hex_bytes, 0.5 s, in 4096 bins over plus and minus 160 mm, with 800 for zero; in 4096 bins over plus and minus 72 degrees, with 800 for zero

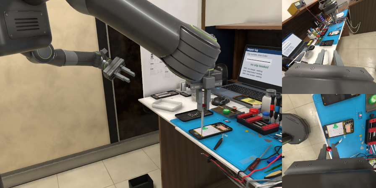R 195 303 737, 0 100 0, 97 0 24, 15. L -69 259 1046, 79 37 -49, -61 53 -59, 30. Camera 428, -2 31 95, 100 7 0

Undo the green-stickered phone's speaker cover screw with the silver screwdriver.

7F480381B8098019B4FFF800800800800800800BAF
